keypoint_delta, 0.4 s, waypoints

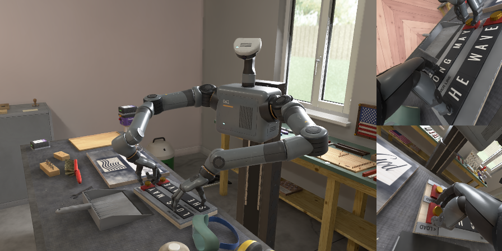R -176 620 1308, 1 100 -1, 94 0 35, 34, tips 17 21 123, 26 72 125, 6 73 124, -13 40 66. L 8 630 1125, -2 100 -2, 99 3 16, 96, tips 18 9 122, 29 -106 123, 6 -107 125, -18 -107 121. Base. Camera 674, 0 27 96, 100 -1 0

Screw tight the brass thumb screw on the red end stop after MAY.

R499501498532500473464501528t500500500i499499500m500500500r500500500 L499507498505497503505503502t500500501m500501501 B500500500
